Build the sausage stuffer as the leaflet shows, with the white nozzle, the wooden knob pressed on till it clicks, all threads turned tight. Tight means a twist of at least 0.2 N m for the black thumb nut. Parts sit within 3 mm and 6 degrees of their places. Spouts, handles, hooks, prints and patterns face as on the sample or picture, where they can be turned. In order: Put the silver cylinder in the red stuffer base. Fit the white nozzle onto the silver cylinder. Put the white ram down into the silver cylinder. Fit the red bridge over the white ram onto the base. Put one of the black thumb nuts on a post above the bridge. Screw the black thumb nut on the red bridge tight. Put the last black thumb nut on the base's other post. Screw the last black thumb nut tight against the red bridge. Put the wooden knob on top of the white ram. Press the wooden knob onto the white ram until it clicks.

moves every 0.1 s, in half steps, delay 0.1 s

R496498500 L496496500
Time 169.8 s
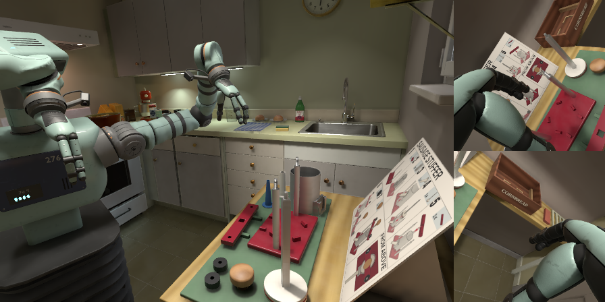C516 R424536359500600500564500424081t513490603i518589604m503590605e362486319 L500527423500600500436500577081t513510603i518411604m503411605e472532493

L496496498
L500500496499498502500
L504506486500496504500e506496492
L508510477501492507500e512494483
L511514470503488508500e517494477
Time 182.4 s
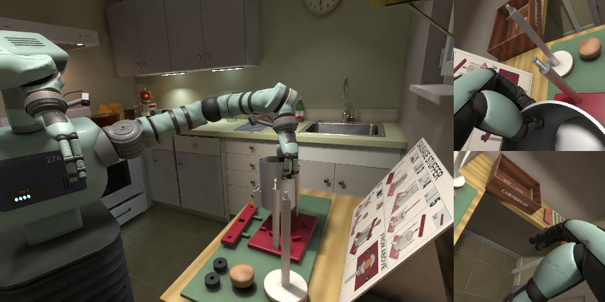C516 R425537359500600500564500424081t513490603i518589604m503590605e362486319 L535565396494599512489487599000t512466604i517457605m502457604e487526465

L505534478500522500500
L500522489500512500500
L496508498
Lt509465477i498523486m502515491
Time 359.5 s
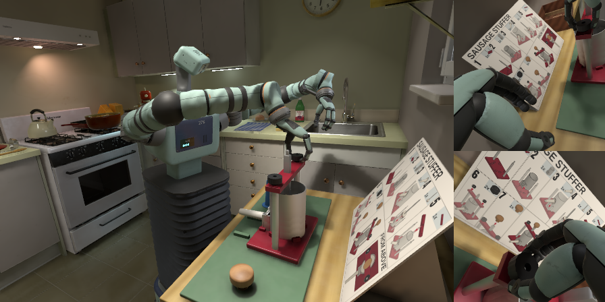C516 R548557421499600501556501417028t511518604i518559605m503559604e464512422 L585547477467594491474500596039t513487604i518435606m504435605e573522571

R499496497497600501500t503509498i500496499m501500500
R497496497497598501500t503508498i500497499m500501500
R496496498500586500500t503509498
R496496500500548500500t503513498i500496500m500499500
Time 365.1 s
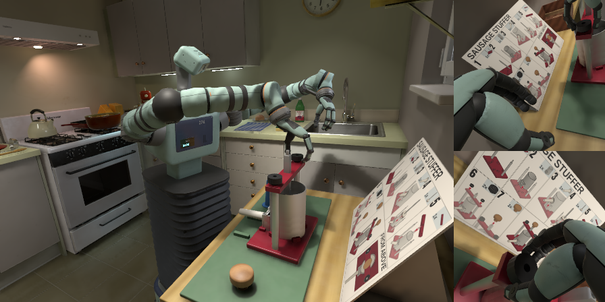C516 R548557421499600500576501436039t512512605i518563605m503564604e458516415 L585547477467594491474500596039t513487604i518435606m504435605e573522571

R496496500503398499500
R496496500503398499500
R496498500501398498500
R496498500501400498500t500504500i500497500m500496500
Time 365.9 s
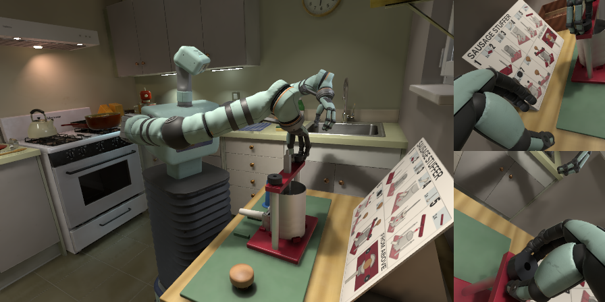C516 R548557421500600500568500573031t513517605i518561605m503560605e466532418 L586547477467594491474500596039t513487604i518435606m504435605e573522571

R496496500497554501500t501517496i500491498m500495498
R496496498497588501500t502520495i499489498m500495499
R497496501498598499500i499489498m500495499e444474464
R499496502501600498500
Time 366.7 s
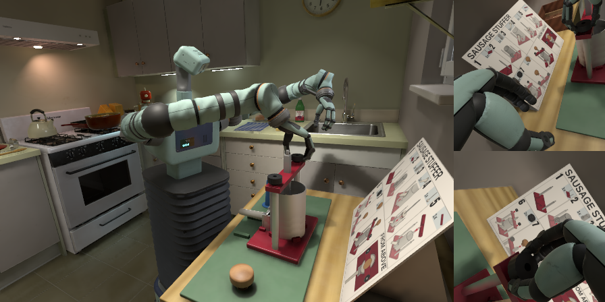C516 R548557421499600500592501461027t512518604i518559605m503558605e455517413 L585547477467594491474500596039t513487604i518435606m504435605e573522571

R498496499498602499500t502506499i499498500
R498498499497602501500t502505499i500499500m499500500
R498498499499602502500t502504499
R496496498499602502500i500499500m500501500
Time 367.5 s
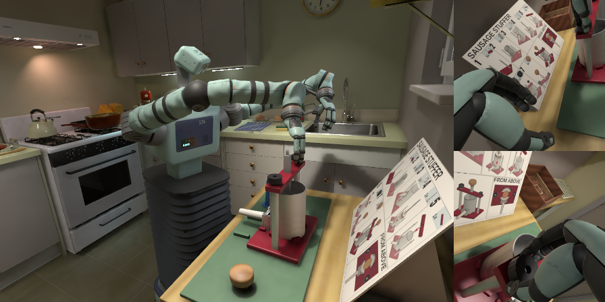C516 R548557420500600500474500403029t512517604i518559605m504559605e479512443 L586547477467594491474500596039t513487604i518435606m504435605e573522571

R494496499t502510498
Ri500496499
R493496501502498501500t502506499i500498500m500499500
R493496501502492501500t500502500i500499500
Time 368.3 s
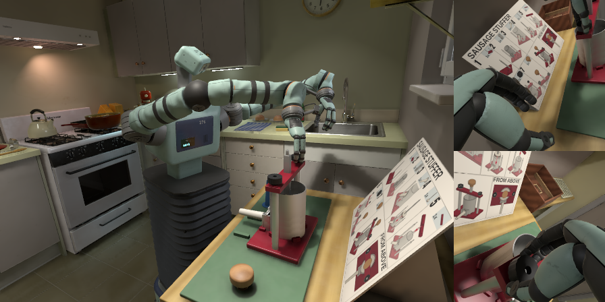C516 R549557420500600500492500400031t512515605i518559605m503559605e475509437 L586547477467594491474500596039t513487604i518435606m504435605e573522571

R495496502500398500500t499497500i500504500m500504500
R497498503502398501500i500504500
R498498504502398501500t501499500m500503500
R497496501503398499500t501501500i500502500e457556445
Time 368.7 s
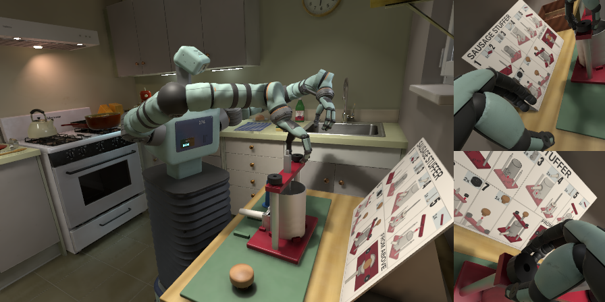C516 R548557421499600499570500429038t511512605i518563605m503564605e458515415 L585547477467594491474500596039t513487604i518435606m504435605e573522571

R496496500503398499500
R496498500503398499500
R496498500502398501500
R496498500502400501500
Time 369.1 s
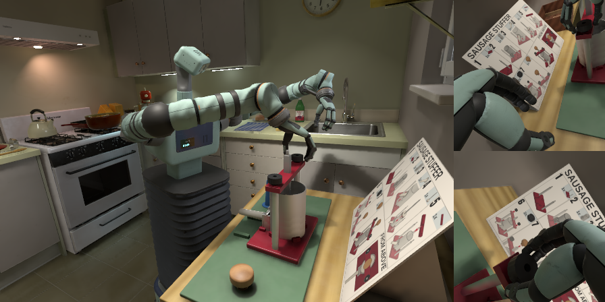C516 R548557421499600499600501499039t512513605i518565605m503565605e454527409 L585547477467594491474500596039t513487604i518435606m504435605e573522571

R497498501503402499500t501504500i500497500m500497500
R497498503503404499500t501506500i500495500m500495500
R495498502501416498500
Rt500504499i500498500m500499500
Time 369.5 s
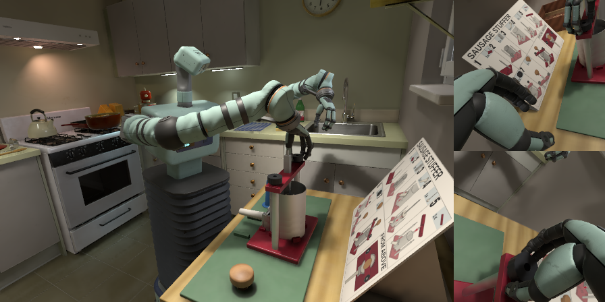C516 R548557421499600501575500566032t513517605i518561605m503562605e465532417 L585547477467594491474500596039t513487604i518435606m504435605e573522572

R495498502498504499500t500509498i499495499m500499499
R496496500497552501500t501517496i499491498m500497499
R496496498499588502500t502519495i499490497m500496498
R497496501500600500500t502519495i500488497m500495499
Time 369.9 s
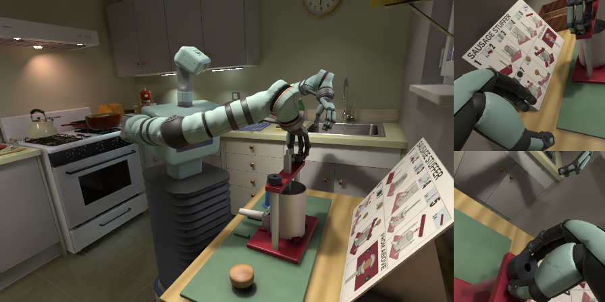C516 R548557421499600500585501553028t513519604i518560605m503560604e458531412 L585547477467594491474500596039t513487604i518435606m504435605e573522571

R499496502498600499500
R499496502498600499500t501516496i500488497e482440501
R499496502501600498500t501515496i499490498m501497499
R500496500501600498500t502513497i499492498
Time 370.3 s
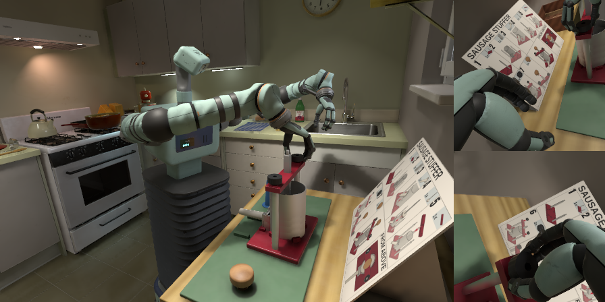C516 R548557421499600500598501479027t512520604i519560605m503559604e454519411 L585547477467594491474500596039t513487604i518435606m504435605e573522572

R498496499500602500500t503510498i499494499m500498500
R499496497500602500500t504508499i499496499m500499500
R497496497498602499500t505508499
R496496498497602501500t507508499
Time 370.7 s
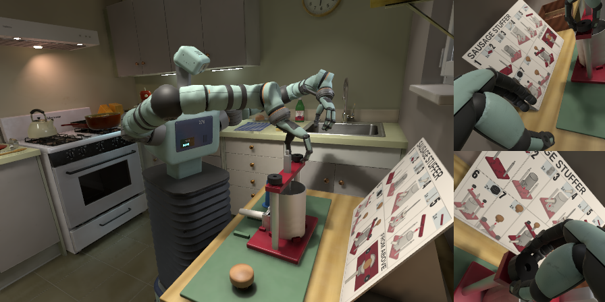C516 R548557421500600501556501417028t510518604i518559605m503559605e463509423 L585547477467594491474500596039t513487604i518435606m504435605e573522571

R496496498499600502500i499497500
R498496499500592500500t506507499i500498500
R500496500500578500500
R499498502499550502500m500501500
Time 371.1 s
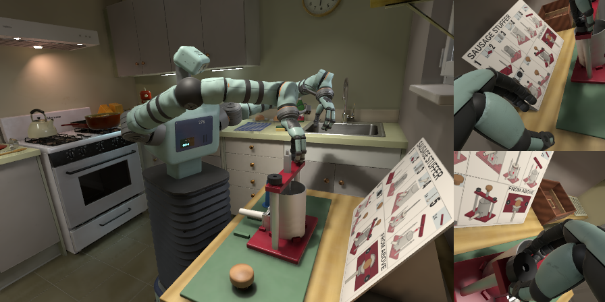C516 R548557420500600500489500401029t511517605i518559605m504559605e477510441 L585547477467594491474500596039t513487604i518435606m504435605e573522571

R496498500499522502500t503505499i500499499
R494498499500500500500t499501500i499500500m500499500
R494498499500480500500t498498500i500501500m500499500
R494498499500444500500t498498500i500502500m500501500
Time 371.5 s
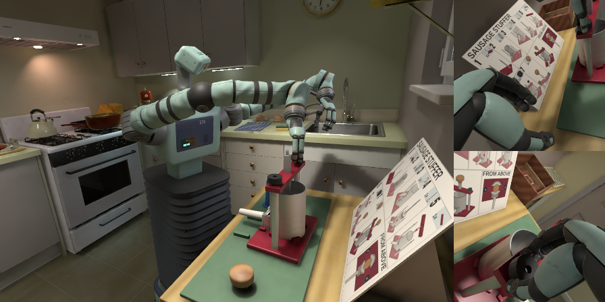C516 R548557420500600500477500403030t513517605i518559605m504560605e477510442 L586547477467594491474500596039t513487604i518435606m504435605e573522571

R495498502502412501500t498498500i500502500m500502500
R495498502502398501500t498498500i500503500m500503500
R497496503503394499500t499497500i500504500m500503500
R497496503503394499500e439532420
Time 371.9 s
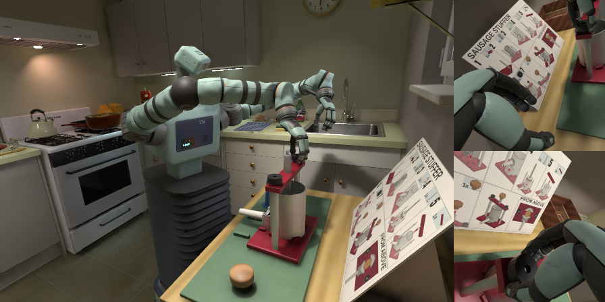C516 R548557420499600500540500408035t511514605i518562605m504562605e463509423 L585547477467594491474500596039t513487604i518435606m504435605e573522571

R497496503503394499500t501499500m500502500
R498496504503394499500m500502500
R497496503501396498500t501501500
R496496500501396498500t501501500
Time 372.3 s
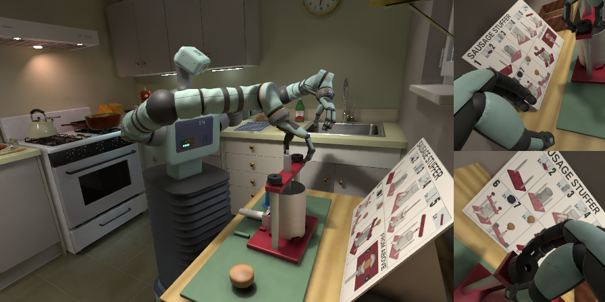C516 R548557421499600500593501464039t512512605i518564605m504564605e453520411 L585547477467594491474500596039t513487604i518435606m504435605e573522571

R496496500503394499500
R496498500503396499500
R497498501501398498500
R497498501501400498500
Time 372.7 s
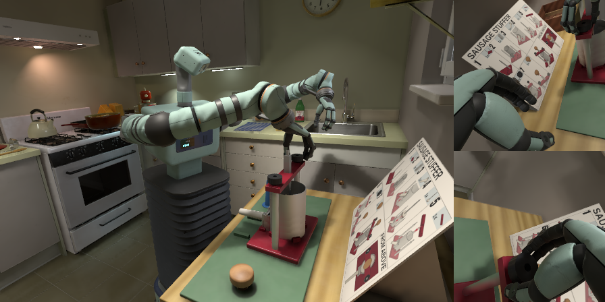C516 R548557421499600500591501541039t512513605i518564605m504565605e459531412 L585547477467594491474500596039t513487604i518435606m504435605e573522571

R495498502500414500500
R494498504500450500500
R495496502498484499500
hold
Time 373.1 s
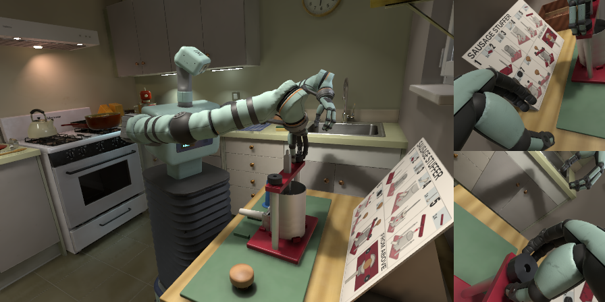C516 R548557421499600501559500580039t512513605i518564605m504565605e469530421 L586547477467594491474500596039t513487604i518435606m504435605e573522571

hold
hold
Rt500501500
Rt500506500i500496501m500496501
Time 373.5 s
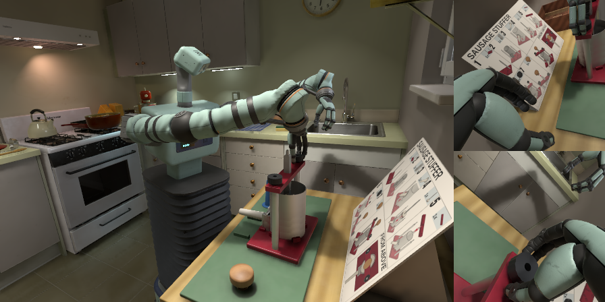C516 R548557421500600500560500580039t512513605i518564605m504565605e469530422 L585547477467594491474500596039t513487604i518435606m504435605e573522571

hold
Ri500495500m500496500
Rt500500499i500494500m500494500
Rt501506499i500495499m500498499
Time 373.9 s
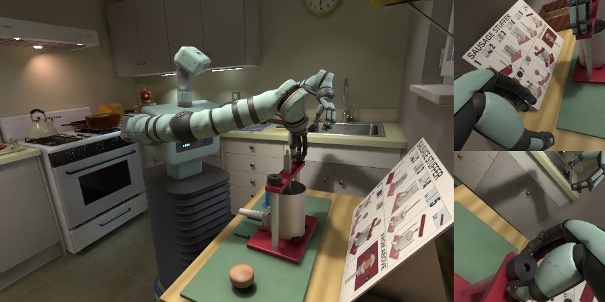C516 R548557421500600500560500580031t512517605i518560606m504561605e469530421 L585547477467594491474500596039t513487604i518435606m504435605e573522571

Rt502521494i500486496m500494498
Rt504534487i499479492m500491496
Rt505538483i499476490m500489496
R495496502500514500500t505539483i499475490m500488496
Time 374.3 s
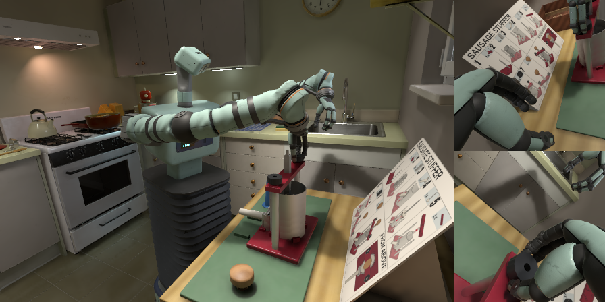C516 R548557421500600500560500580027t512519604i518558605m503558605e469530421 L585547477467594491474500596039t513487604i518435606m504435605e573522571

R496496505500534500500t505537483
R496496505500548500500t506535485i496477491m501489496
R493496506500552500500t508530488i491482493m501493497
R493494506501552498500t511523493i491487495m501495498
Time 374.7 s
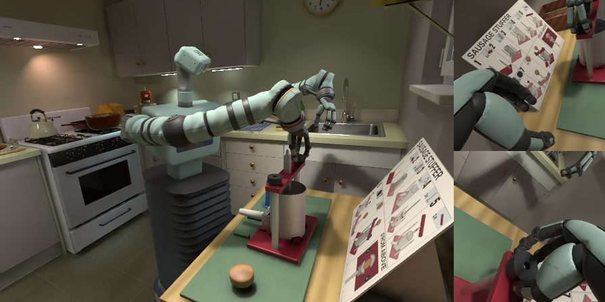C516 R548557421499600500579501561023t506521603i523556605m503557604e460532413 L585547476467594491474500596039t513487604i518435606m504435605e573522572

R498496504501550498500t513515497i495490497m501497499e471486481
R499496502500538500500t514514497i496491497m501497499
Rt512512497i497493498
Rt510512498i498494499
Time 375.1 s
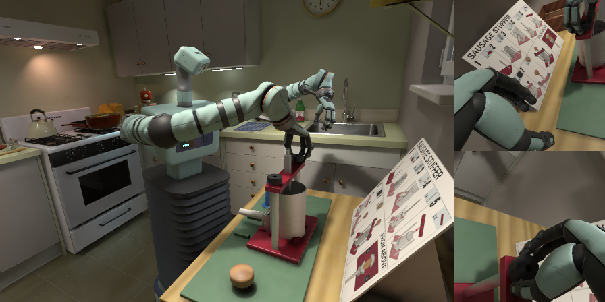C516 R548557421499600500594501534027t509519604i519557605m503559605e456529410 L585547477467594491474500596039t513487604i518435606m504435605e573522572

Rt510515497i498491498
Rt509523493i498487496m500494498
R497496503500516500500t509531488i498480493m500491497
R497496503500538500500
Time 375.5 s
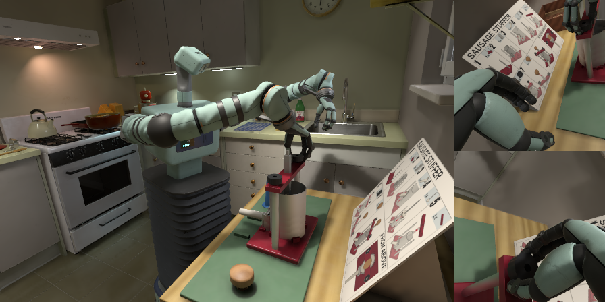C516 R548557421499600500595501533027t512519604i518558605m503558604e455528410 L585547476467594491474500596039t513487604i518435606m504435605e573522571

R497496503498552499500i498480493
R497496501498556499500t510530489i499480493
R498496499501556498500t511528490i499482494
R498496499501556498500t513525492i499484495m501492498
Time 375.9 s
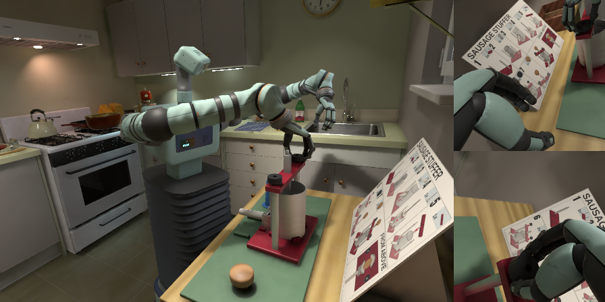C516 R548557421500600500600500496026t508519604i518557605m503558605e453522409 L585547477467594491474500596039t513487604i518435606m504435605e573522572

R497496501500542500500t515522493i498487496m500493498
R497496501500520500500t515519495i498488497m500495499
Rt514516496i498490497m500496499
R497496501500504500500t513514498i498491498m500497500
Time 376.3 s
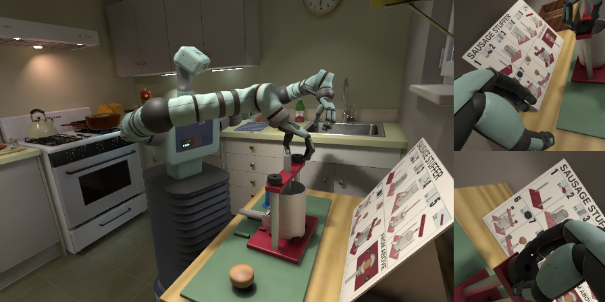C516 R548557421500600500596500473026t506519604i519558605m503558605e453519410 L585547477467594491474500596039t513487604i518435606m504435605e573522571

R497496501t512512498i498492498m500497499
Rt510512498i498493498m500497499
R496496498500516500500t507513497i499492498
R496496498500538500500t507518495i499490497m501495498
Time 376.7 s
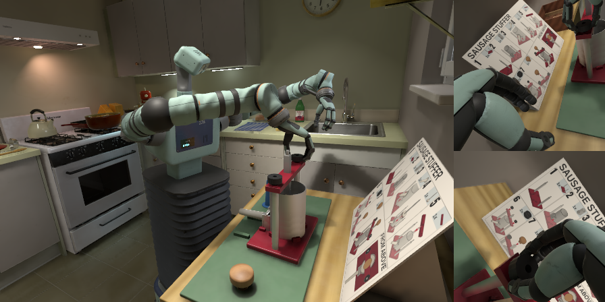C516 R548557421500600500596500470027t512518605i518558605m503558605e453518411 L585547477467594491474500596039t513487604i518435606m504435605e573522571

R496496498499552502500t508524493i499486496m501493498
R497496501500556500500t508527491i499483494m500492497
R497496501498556499500t510529490i499481494m500491497
R497496501498556499500i498482494
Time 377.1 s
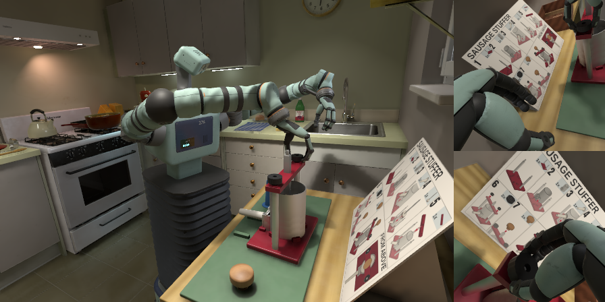C516 R548557421500600500578500438026t508519604i519557605m503558605e458512416 L585547477467594491474500596039t513487604i518435606m504435605e573522571

R497496501500542500500t514528490m501492497
R496496498500520500500t512525492i497484495m501493498
Rt512522493i497487496
R495496498t512520494i498488497m500493498
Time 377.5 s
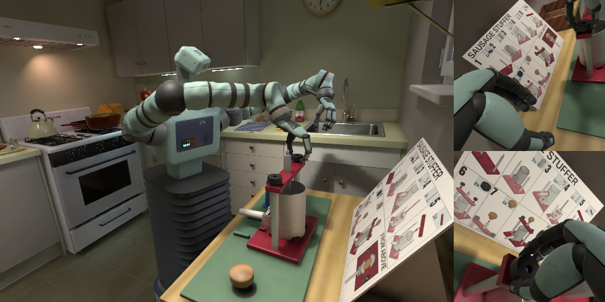C516 R549557421500600500561500421026t510519604i519557605m503559605e460509420 L586547477467594491474500596039t513487604i518435606m504435605e573522571

Rt511517495i498490497m500494498
R495496498500508500500t509516496i498491497
R496496498499520502500t508514497i498492498m500495499
R496496498499520502500t508515497i498491498
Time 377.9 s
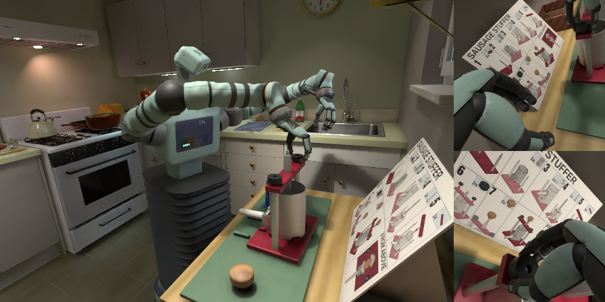C516 R549557421500600500559500419027t511519604i519557605m503559605e462509422 L585547477467594491474500596039t513487604i518435606m504435605e573522571

Rt506518495i498490497m500494498
R491496496500504500500t503519494i498489496m501492497
Rt502519494
hold
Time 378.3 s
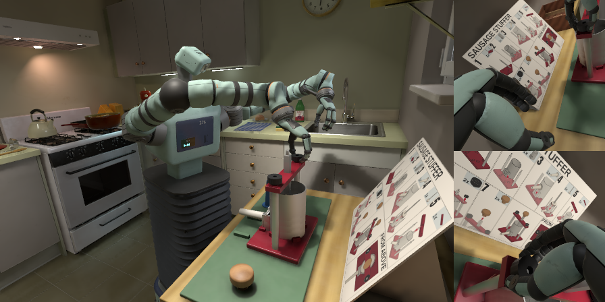C516 R549557421499600500553501415024t517521604i518556605m503559605e463508423 L586547477467594491474500596039t513487604i518435606m504435605e573522571

Rt500509498i499495499m500496499
Rt500499500i500500501m499500500
Ri500501500m500501500
Rt500499500i500502500m500502500
R494498499t500499500i500501499m500503500
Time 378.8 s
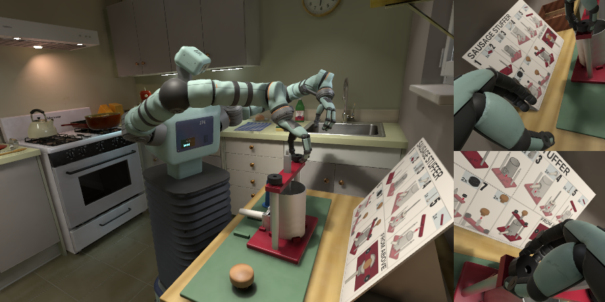C516 R548557421499600500552500415029t517518605i519559605m503560605e463508423 L585547477467594491474500596039t513487604i518435606m504435605e573522571

Rt499498500i500502500m500504500
Rt497493500i499508500m500506500
Rt496492500i499509500
Rt496495500i499506500
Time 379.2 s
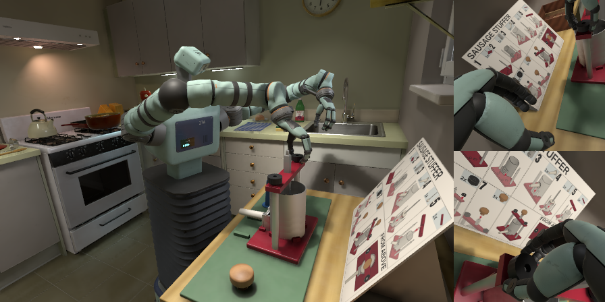C516 R548557421499600500552500415040t515513605i518565605m503566605e463508423 L585547477467594491474500596039t513487604i518435606m504435605e573522571

hold
Rt499501500
hold
R497496501497498501500
R497496501496494505500
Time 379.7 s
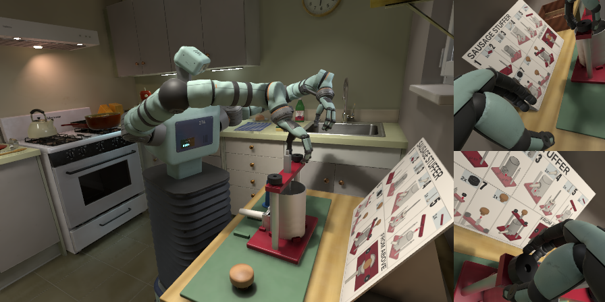C516 R548557421499600499553500415043t513511605i518568605m503567605e463508423 L585547477467594491474500596039t513487604i518435606m504435605e573522571

R497496503493484510500
R498496504488476517500
R500498504481470522500
R499498506478464525500
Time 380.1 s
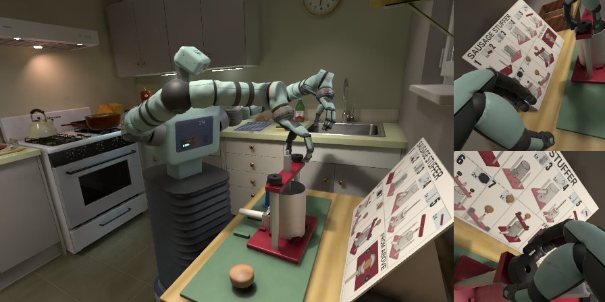C516 R548557421487599489566500425043t513512605i518568605m503567605e465509425 L585547477467594491474500596039t513487604i518435606m504435605e573522571

R499496506476462524500
R498498505472462523500
R495498506471462520500
R495500506470462517500e506496507
